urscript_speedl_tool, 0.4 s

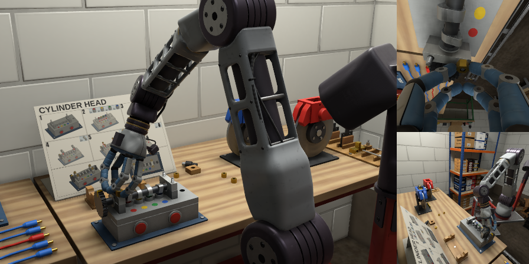R -209 452 960, -34 87 -35, 73 1 -69, 17, tips 18 -16 146, 18 17 146, -18 7 146, -18 -9 145. Base. Camera 591, 0 30 95, 100 1 0

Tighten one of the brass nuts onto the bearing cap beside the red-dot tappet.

speedl(in_tool([0.000, 0.000, 0.000, 0.00, 0.00, 0.00]), a=5)
rq_move(190)
set_thumb([0.000, -0.016, 0.001])
set_index([0.000, 0.017, 0.001])
set_middle([0.000, 0.032, 0.002])
set_ring([0.000, -0.028, 0.002])
set_base([0.000, 0.000, 0.000])
